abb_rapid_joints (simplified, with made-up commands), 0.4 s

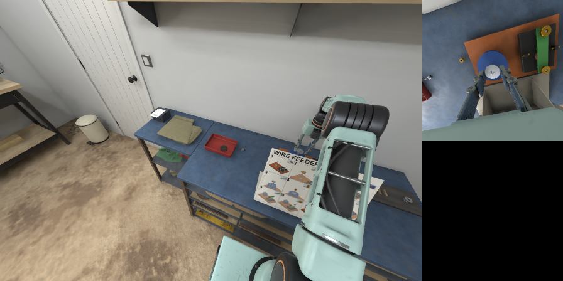R joints 5 58 -10 58 9 64 -12, 674 -114 940, 0 0 -100, -4 -100 0, 39. Torso joints 405. Base. Camera -5 165 1544, 65 26 -71, 37 -93 0
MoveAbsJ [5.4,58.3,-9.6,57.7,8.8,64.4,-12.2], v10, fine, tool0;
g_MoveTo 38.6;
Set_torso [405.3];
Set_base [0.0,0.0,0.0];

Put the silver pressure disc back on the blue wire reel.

MoveAbsJ [5.4,58.7,-9.5,57.8,8.8,64.0,-12.2], v10, fine, tool0;
g_MoveTo 29.5;
Set_base [0.0,-0.1,0.0];
